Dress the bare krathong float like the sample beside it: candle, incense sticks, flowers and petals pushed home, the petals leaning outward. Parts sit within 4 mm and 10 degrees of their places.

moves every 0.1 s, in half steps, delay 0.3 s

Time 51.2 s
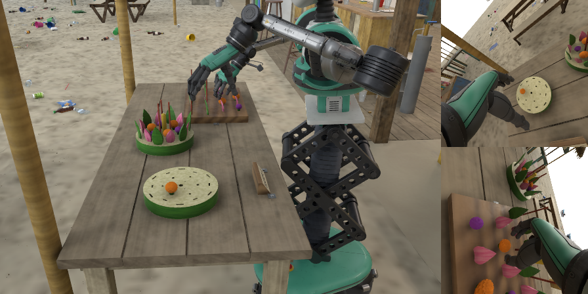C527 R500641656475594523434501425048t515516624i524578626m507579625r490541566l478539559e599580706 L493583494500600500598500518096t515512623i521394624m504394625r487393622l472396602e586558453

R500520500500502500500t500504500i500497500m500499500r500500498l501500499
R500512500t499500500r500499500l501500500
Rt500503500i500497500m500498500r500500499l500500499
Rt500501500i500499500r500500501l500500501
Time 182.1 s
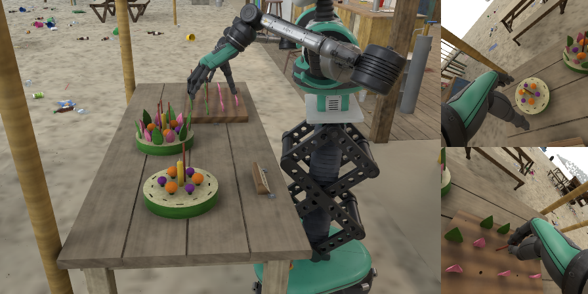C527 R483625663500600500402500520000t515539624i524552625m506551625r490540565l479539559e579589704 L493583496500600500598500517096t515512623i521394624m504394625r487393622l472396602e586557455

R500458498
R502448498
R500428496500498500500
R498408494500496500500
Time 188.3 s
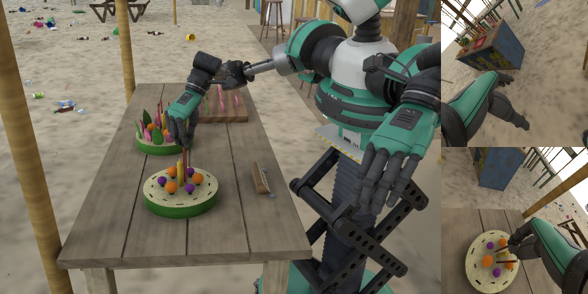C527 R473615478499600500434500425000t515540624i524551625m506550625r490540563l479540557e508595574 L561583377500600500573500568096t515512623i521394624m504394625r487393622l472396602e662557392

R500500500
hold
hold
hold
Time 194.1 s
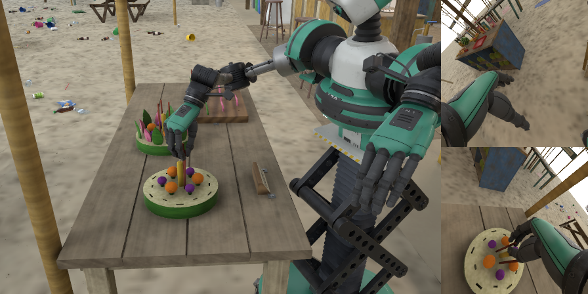C527 R472623478499600498435498424006t515536624i524558625m506555625r490540566l478539560e511597577 L561583377500600500573500568096t515512623i521394624m504394625r487393622l472396602e662557392

Rt500504500
Rt500501499i499499499m500499499l501500499
Rr500500499l501500498
Rt500503499i499498499m500497499r500500498
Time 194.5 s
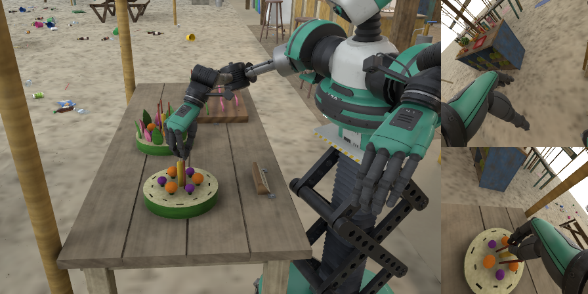C527 R472623478499600498435498424000t515540625i524552626m506551626r490540566l478539560e511597577 L561583377500600500573500568096t515512623i521394624m504394625r487393622l472396602e662557392

Rl500501498
hold
hold
Rt501501500i500499500m500501500
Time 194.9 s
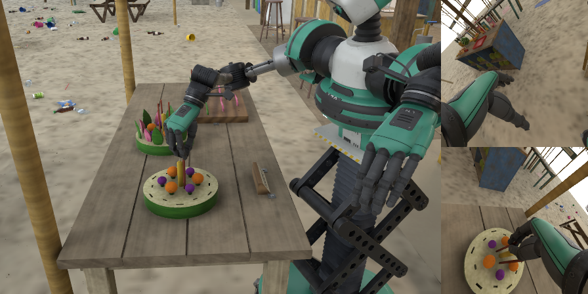C527 R472623478499600498435498424000t515540624i523552625m506550625r490540564l479539558e511597577 L561583377500600500573500568096t515512623i521394624m504394625r487393622l472396602e662557392

Rt500495500i500505500m500507500r500500501l500500501
Rt500490500i500508500m500513501r500500502
Rt500488500i500512500m500515501l500500502
Ri501511500m500513500
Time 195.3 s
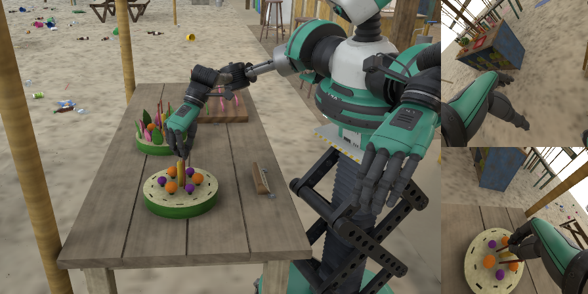C527 R472623478499600498435498424000t515540624i524552626m506550625r490540564l479540557e511597577 L561583377500600500573500568096t515512623i521394624m504394625r487393622l472396602e662557392

Ri500509499m500509500l500499501
Ri500503500m500502500
Ri499499500m500499500
hold
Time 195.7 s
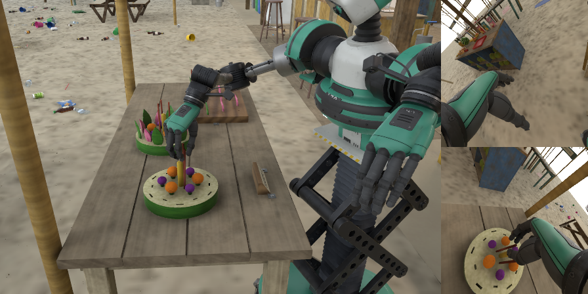C527 R472623478499600498435498424022t515529624i524565626m506566625r490540566l479540559e511597577 L561583377500600500573500568096t515512623i521394624m504394625r487393622l472396602e662557392

Rm500498500
Rm500499500
hold
hold
Rt500505500i500495500m500495500
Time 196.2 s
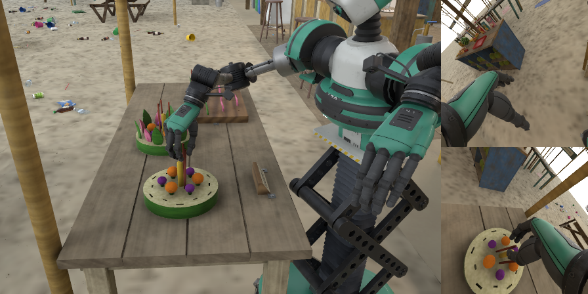C527 R472623478499600498435498424023t515528624i523565625m506565625r490540566l478539559e511597577 L561583377500600500573500568096t515512623i521394624m504394625r487393622l472396602e662557392

hold
Ri500495500m500495500
Rt500504500i500495500m500495500
Rt500504500i500495500m500495500
Rt500504500i500495500m500495500
Rt500504500i500494500m500495500
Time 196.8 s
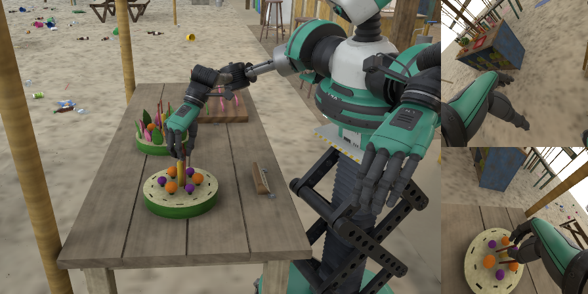C527 R472623478499600498435498424013t515533624i523560625m506560625r490540566l478539559e511597577 L561583377500600500573500568096t515512623i521394624m504394625r487393622l472396602e662557392

Rt500504500i500494500m500495500
Rt500504500m500496500
Rt500505500
Rt500502499i500498499m500499499
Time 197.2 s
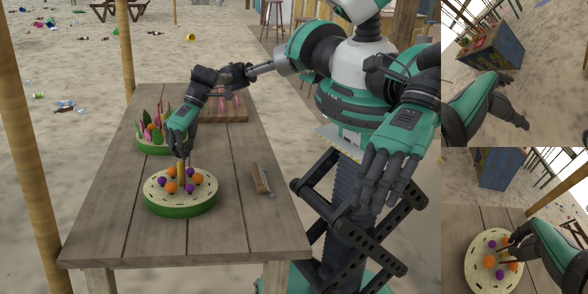C527 R472623478499600498435498424001t515537624i524554626m506554625r490540566l478539559e511597577 L561583377500600500573500568096t515512623i521394624m504394625r487393622l472396602e662557392

Rr500500499l501500499
Rt500502499i500497499m500497499r500500498
Ri499497499l500501498
Rm500498500
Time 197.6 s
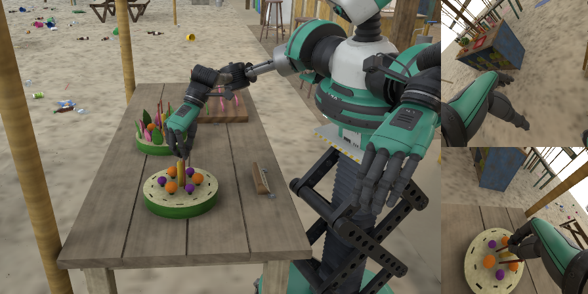C527 R472623478499600498435498424000t515540625i524551626m506551625r490540566l478539559e511597577 L561583377500600500573500568096t515512623i521394624m504394625r487393622l472396602e662557392

hold
hold
Rt500501499i500500501m500501499
Rt500496500i501506501m500506500r500500501l500500501
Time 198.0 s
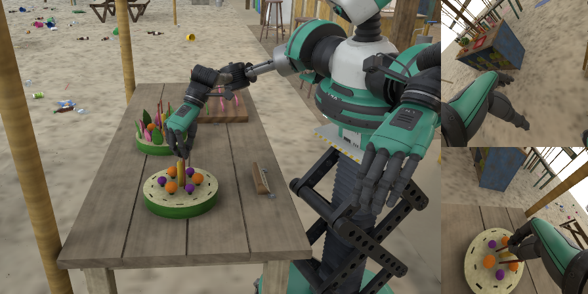C527 R472623478499600498435498424000t515540624i524549625m506550625r491540564l479540558e511597577 L561583377500600500573500568096t515512623i521394624m504394625r487393622l472396602e662557392

Rt500490500i501512500m500513500r500500502
Rt500489500i501514500m500513500
Rt500492500i500513500m500510500l500500501
Ri499507499
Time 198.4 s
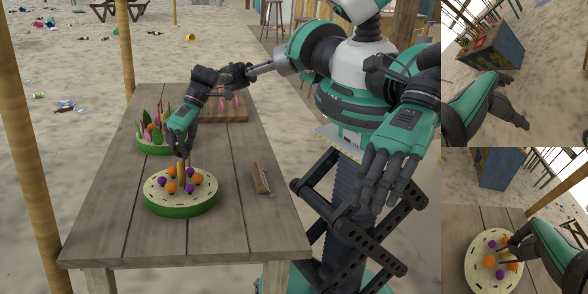C527 R472623478499600498435498424000t515538624i524551626m506553625r491540564l478540558e511597577 L561583377500600500573500568096t515512623i521394624m504394625r487393622l472396602e662557392

Rl501499501
hold
hold
hold
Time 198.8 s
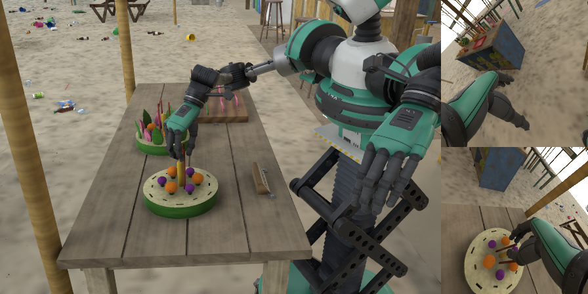C527 R472623478499600498435498424022t515529624i524565626m506566625r491540566l478540559e511597577 L561583377500600500573500568096t515512623i521394624m504394625r487393622l472396602e662557392

R500476500
R498452504
R487430518500498500500
R471424535500494500500
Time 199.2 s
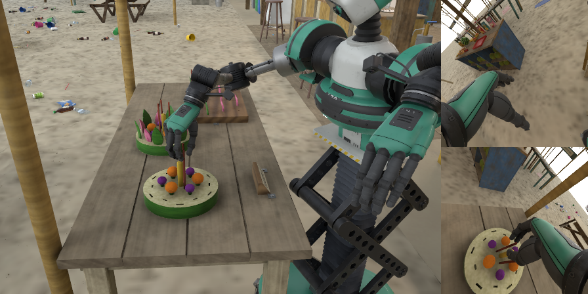C527 R472623478500600498435498424022t515528624i523565625m506566625r491540566l479539560e511597577 L561583377500600500573500568096t515512623i521394624m504394625r487393622l472396602e662557392

R452438556502490500500
R437460574502488500500
R431478582502486500500
R431488580500486498500t500499500i500501500
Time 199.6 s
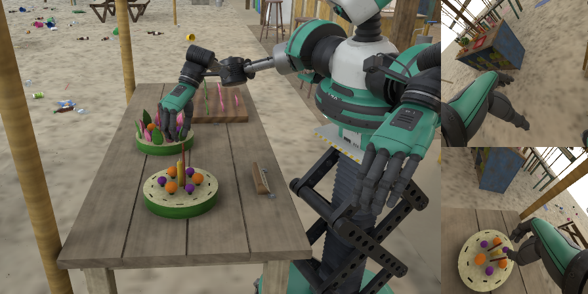C527 R468609483499600498437498423022t515528624i523565625m506566625r491540566l479539560e509593577 L561584376500600500573500568096t515512623i521394624m504394625r487393622l472396602e662557392

R442494568500490498500
R456498554502492500500
R477500529
R492500510
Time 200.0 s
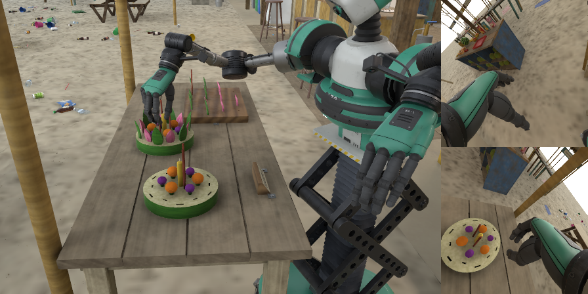C527 R453604500500600498444499417023t515528624i523566625m506566625r491540566l479539560e511588584 L561583377500600500573500568096t515512623i521394624m504394625r487393622l472396602e662557392

hold
hold
hold
B500499499
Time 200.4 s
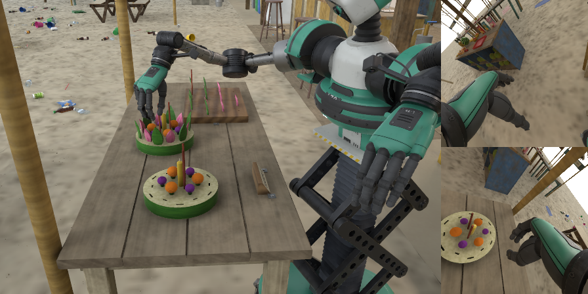C527 R449604506500600499447499415023t515528624i523566625m506566625r491540566l479539560e511587586 L561583377500600500573500568096t515512623i521394624m504394625r487393622l472396602e662557392

B500495495
B499487487
B499477477
B498468467
B498460459
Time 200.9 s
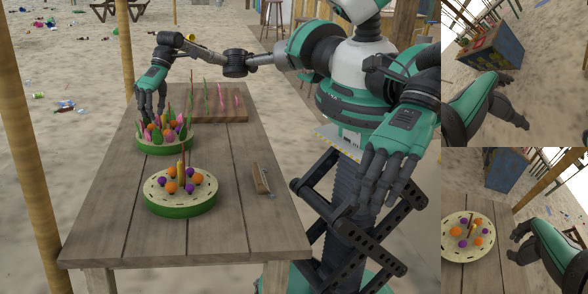C527 R449604507500600499446499416023t515528624i523566625m506566625r491540566l479539560e511587587 L561584377500600500574500568096t515512623i521394624m504394625r487393622l472396602e661557393

B497453452
B496448446
B495445442
B495442439
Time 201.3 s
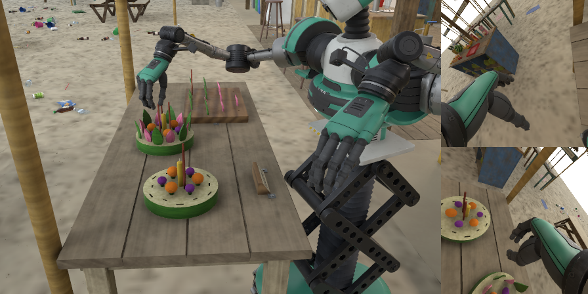C527 R446604532500600500439499421023t515528624i523566625m506566625r491540566l479539560e515587607 L545584393500600500579500561096t515512623i521394624m504394625r487393622l472396602e647557400

B495441438
B495441439
B496443441
B496447445
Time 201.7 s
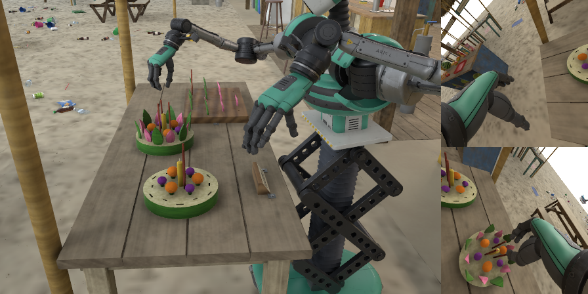C527 R446604581500600499426499432023t515528624i523566625m506566625r491540566l479539560e527587642 L521584427500600500589500547096t515512623i521394624m504394625r487393622l472396602e622557416

B497453450
B497459457
B498466465
B499475474
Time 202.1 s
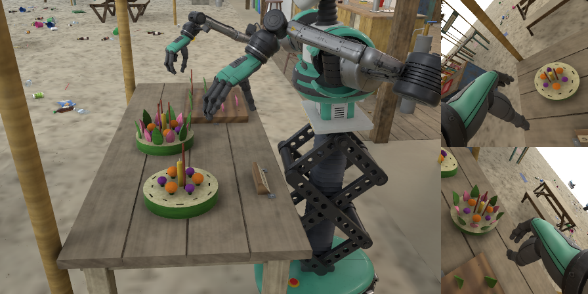C527 R455604631500600499416499446024t515528624i523566625m506566625r491540566l479539560e546587677 L502583467500600499595500530096t515512623i521394624m504394625r487393622l472396602e600557438

B500485484
B500494493
hold
hold
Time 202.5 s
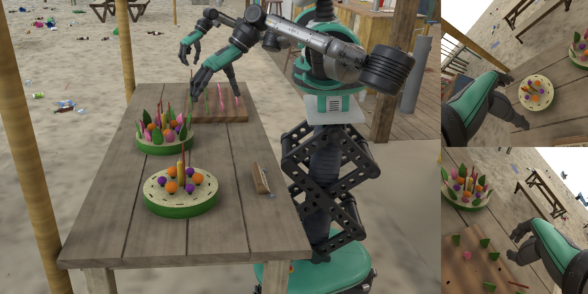C527 R466604661499600499410499456024t515528624i523566625m506566625r491540566l479539560e561587696 L494583492500600499598500520096t515512623i521394624m504394625r487393622l472396602e588557452

hold
hold
hold
hold
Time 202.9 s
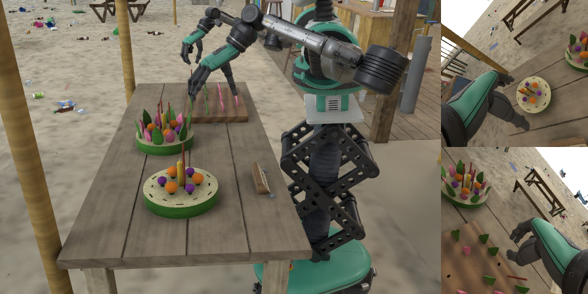C527 R467604663499600499410499457024t515528624i523566625m506566625r491540566l479539560e562587698 L493584494500600500598500519096t515512623i521394624m504394625r487393622l472396602e587557454

hold
hold
R499498524500498500500
R498500554500494500500
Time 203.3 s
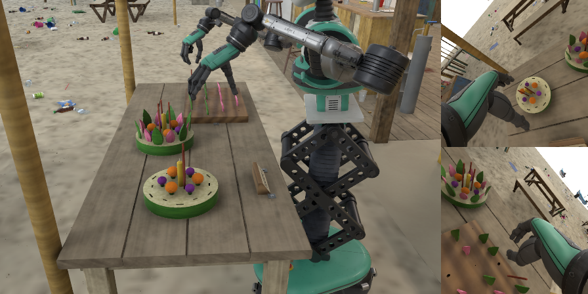C527 R467604664499600499410499457024t515528624i523566625m506566625r491540566l479539560e562587698 L493583495500600500598500519096t515512623i521394624m504394625r487393622l472396602e587557454

R497500578500490500500
R495504592500490498500
R488510598502488498500
R487524592502488500500
